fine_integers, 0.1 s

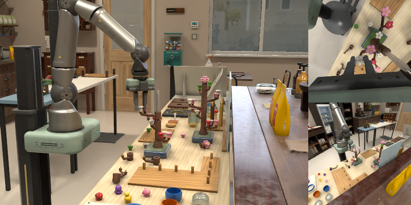R 391 -21 218, 0 0 -100, 81 59 0, 25. Camera 740 -1423 526, -20 96 -19, 98 20 0
39052,-2075,21792,14234,27961,-50,2497

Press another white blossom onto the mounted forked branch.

39078,-2020,21837,14219,27967,4,30
